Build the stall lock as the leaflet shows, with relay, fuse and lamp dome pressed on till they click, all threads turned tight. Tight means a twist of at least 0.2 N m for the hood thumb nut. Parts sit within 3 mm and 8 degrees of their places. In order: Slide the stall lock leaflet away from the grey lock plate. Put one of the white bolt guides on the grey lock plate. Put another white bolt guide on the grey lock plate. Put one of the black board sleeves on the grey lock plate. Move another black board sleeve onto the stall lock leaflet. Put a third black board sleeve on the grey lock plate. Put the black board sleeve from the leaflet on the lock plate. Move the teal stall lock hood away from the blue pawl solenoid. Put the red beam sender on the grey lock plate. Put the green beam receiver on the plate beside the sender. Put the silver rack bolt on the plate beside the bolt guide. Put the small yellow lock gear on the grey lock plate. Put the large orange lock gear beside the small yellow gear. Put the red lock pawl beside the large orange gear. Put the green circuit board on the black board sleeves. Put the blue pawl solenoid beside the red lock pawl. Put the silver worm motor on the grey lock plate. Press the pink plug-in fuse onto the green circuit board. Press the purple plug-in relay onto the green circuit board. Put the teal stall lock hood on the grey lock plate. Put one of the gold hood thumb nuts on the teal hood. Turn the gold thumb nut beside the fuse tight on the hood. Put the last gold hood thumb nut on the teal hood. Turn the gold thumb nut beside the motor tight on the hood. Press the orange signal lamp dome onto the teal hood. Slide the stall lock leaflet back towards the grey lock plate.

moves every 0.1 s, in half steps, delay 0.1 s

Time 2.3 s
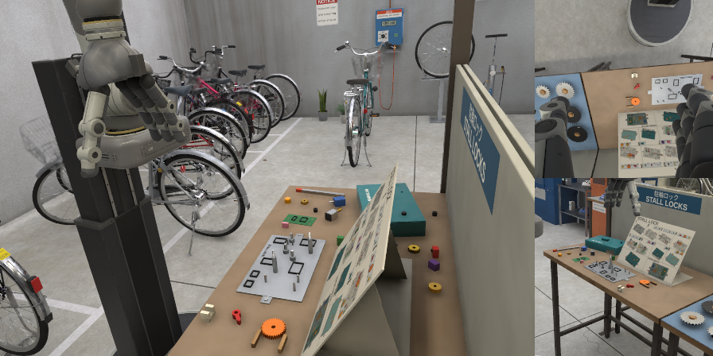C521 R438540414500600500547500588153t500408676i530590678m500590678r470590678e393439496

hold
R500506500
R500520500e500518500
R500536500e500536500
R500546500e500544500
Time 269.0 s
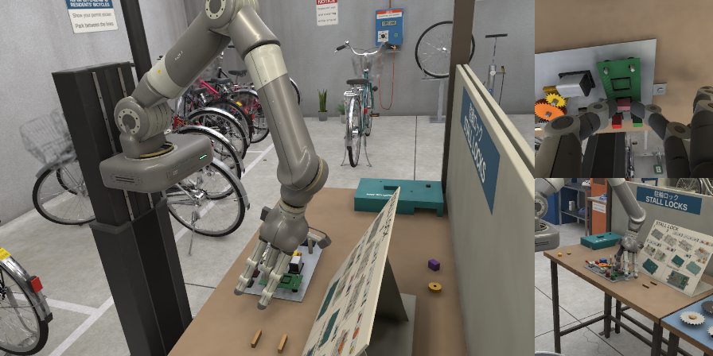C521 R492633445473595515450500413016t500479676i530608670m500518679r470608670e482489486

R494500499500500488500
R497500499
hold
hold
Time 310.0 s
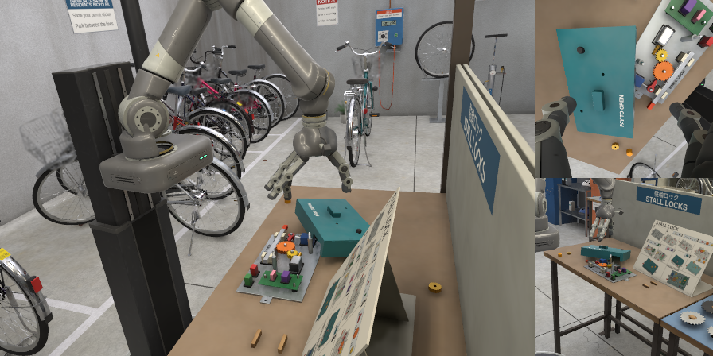C521 R524603489498600499401498486136t500419677i530624657m500578679r470625657e466470536

R516516506500498507500t500507500m500489500
R517518508499498506500t500507500m500488500
R517518508497498507500t500507500m500488500
R520520509498498508500t500508500m500488500
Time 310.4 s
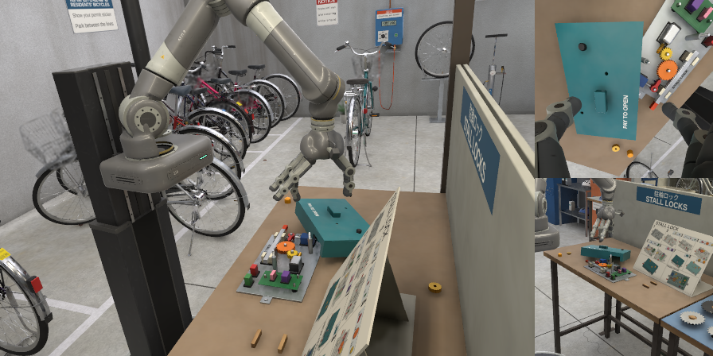C521 R527606490493600499401493485119t500426676i530624657m500567678r470625657e471475537

R523522509499498510500t500508499m500488500
R522522508499498510500t500508499m500488499
R520520509498498508500t500509499m500488494
R518518510500498507500t500509500m500488489
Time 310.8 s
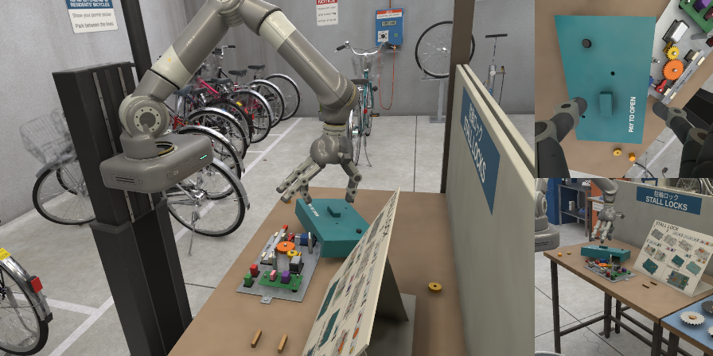C521 R532611492485599497403485483093t500435676i530624657m500551678r470625657e478482540

R518518510500498507500t500510500m500487484
R516518506499498506500t500510500m500489487
R513516506499498506500t500510499m500489493
R512514504499498506500t500512492m500497498
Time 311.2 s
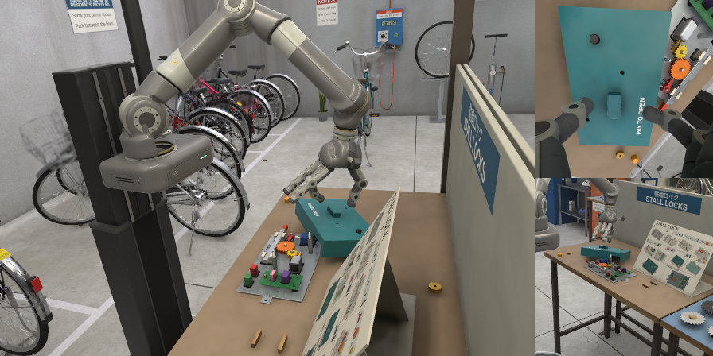C521 R536615495480598496404479482066t500445676i530624657m500534662r470625657e483489541

R510514505t500512488m500496500
R508512505t500513484
R501512502500500500500t500512488
R500512500t500509493
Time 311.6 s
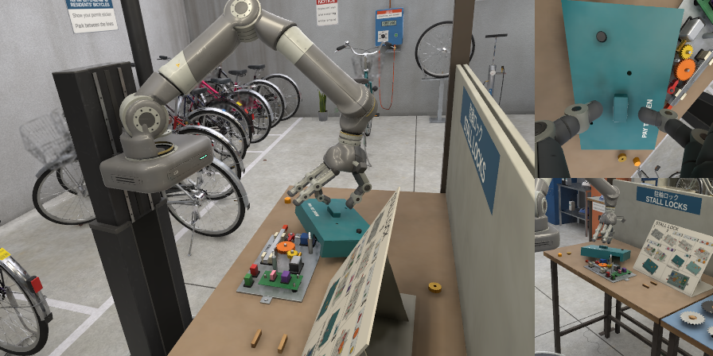C521 R538618496477597496405477481045t500461665i530624657m500529660r470625657e486493541

R502510499t500503501m500498499
R502506499i500496503m500488495r500496503
Rt500495502i500501500m500500499r500499500
Rt500503498m500502501r500501499
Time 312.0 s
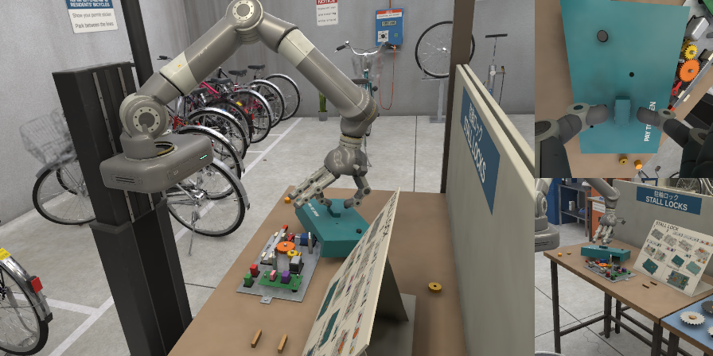C521 R538620496477597496405476481034t500468659i530624658m500525659r470624657e487494541

hold
Rt500504498m500503501
R497510499
R494524499
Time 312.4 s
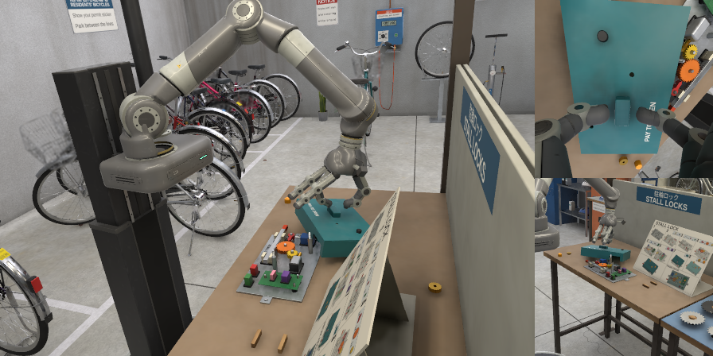C521 R538620495477597496405476481034t500470658i530625657m500527660r470625656e487494541

R494528499
R494524499
R494518499
R496514500
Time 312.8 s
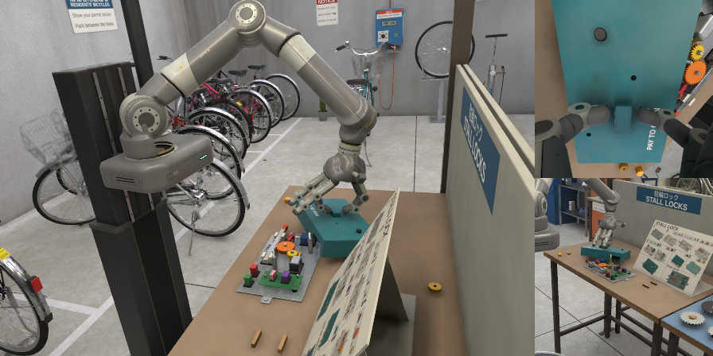C521 R537626495477597496405476481034t500470658i530625656m500527660r470625656e489497541

R498508501
hold
hold
Rt500500501
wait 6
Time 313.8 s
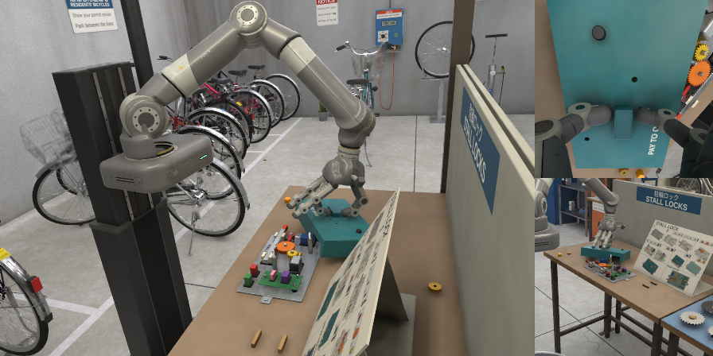C521 R537627495477597496405477481034t500471658i530625656m500527660r470625656e489497541

R499502498t500499501
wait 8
Rt500503501m500496500
Rt500507500m500493500
Rt500504499i500497503m500493498r500497503
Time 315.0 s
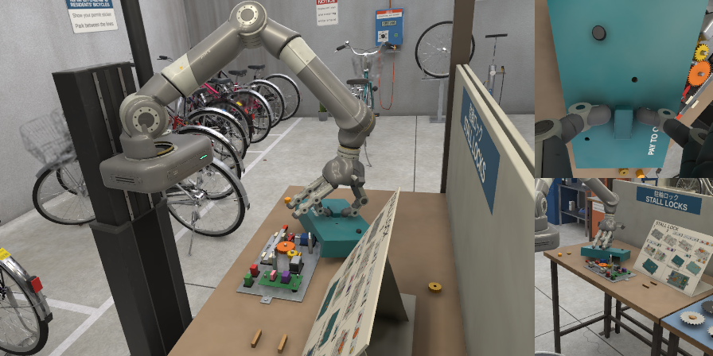C521 R537627495477597496405477481031t500471658i530625656m500526660r470625656e489497541

Rt500510496i500493506m500485493r500493506
Rt500515493i500493506m500477487r500493506
Rt500515492i500492506m500477486r500492506
Rt500515493i500492506m500477487r500492506
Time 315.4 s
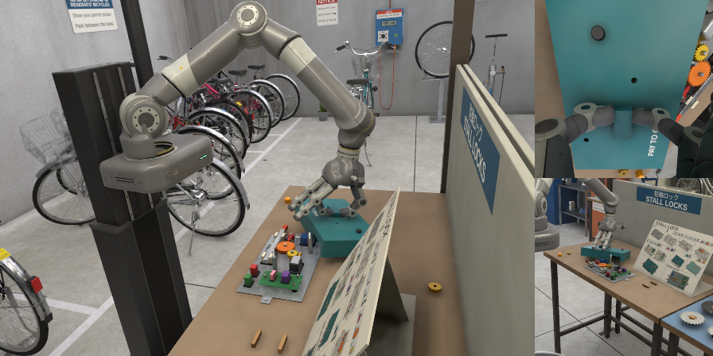C521 R536628495477597496405477481018t500478656i530619662m500519658r470619662e489498541

Rt500515493i500492506m500476487r500492506
Rt500515493i500492505r500492505
Ri500492505r500492505
Ri500492505m500475486r500492505
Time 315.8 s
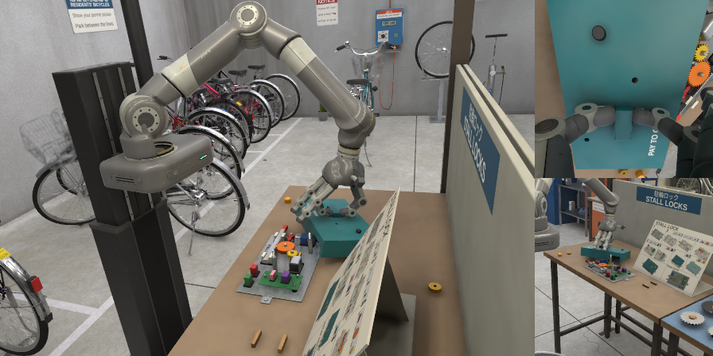C521 R536628495477597496405477481018t500479657i530609669m500519658r470609669e489497541

Rt500515492i500492505r500492505
R501498502i500492505r500492505
hold
R500496500501500497500
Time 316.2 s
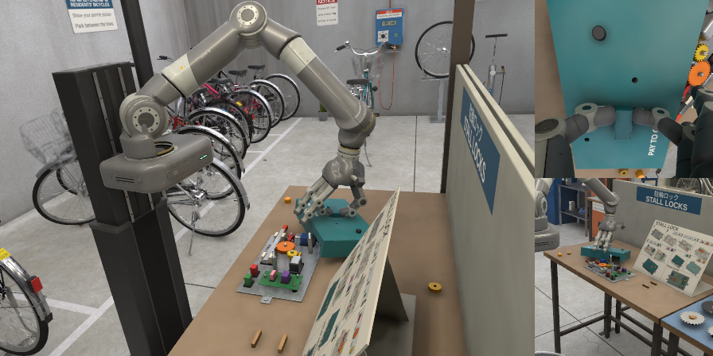C521 R537628495477597496405477481018t500479657i530600674m500519659r470600674e489497541

R497496499
R497494499501500497500
R500492500501500497500
R499490498500500496500
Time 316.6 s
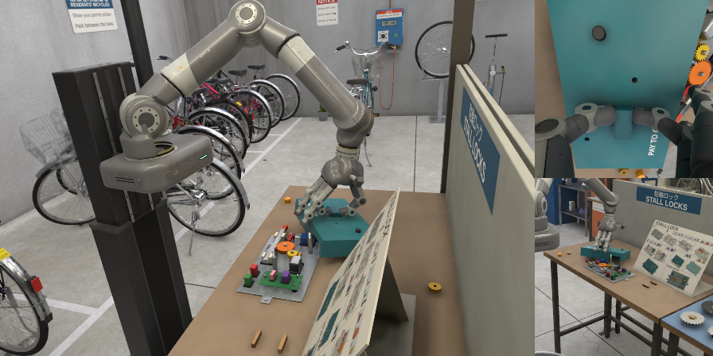C521 R536627495479598496404479481017t500479657i530598676m500519659r470598676e489496541

R496490498501500494500
R496490500501500494500
R497486499501500494500
R497486499500500493500
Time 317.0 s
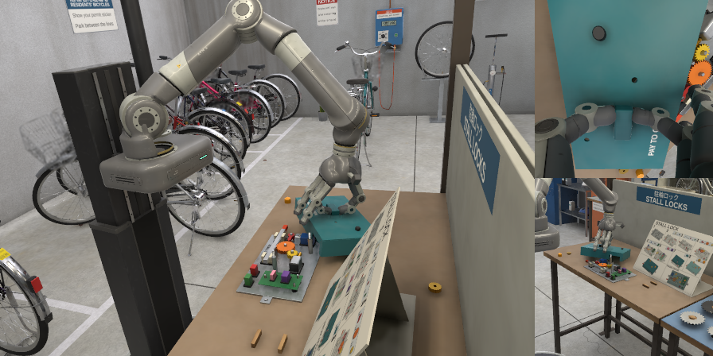C521 R536625495483598497403482481017t500479657i530598676m500519659r470598676e487493541

R497488499502500492500
R497488499503500493500
R496488498501500494500
R496488500500500493500
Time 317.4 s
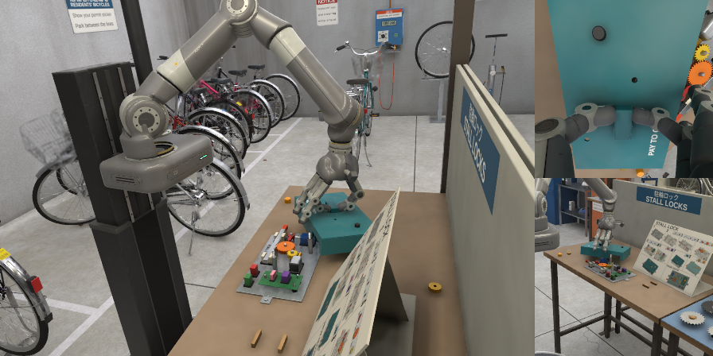C521 R535623495488599498403488481017t500479657i530598676m500519659r470598676e484489540

R496488500500500493500
R497488499501500494500
R499490498501500494500
R497492499501500494500
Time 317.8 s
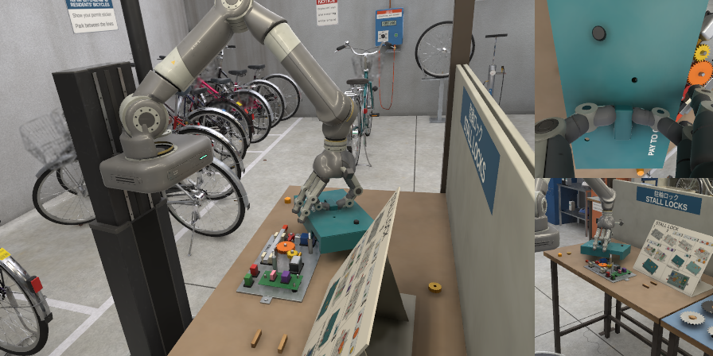C521 R535621495493600498402493481017t500479657i530598676m500519659r470598676e481486539

hold
R498494501501500497500
R500494500
hold
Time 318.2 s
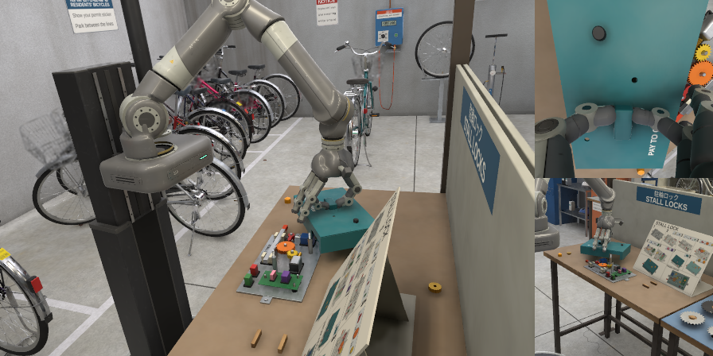C521 R535621495496600499402496481017t500479657i530598676m500519659r470598676e480484538

hold
hold
R500492500
R500488500
R500482500
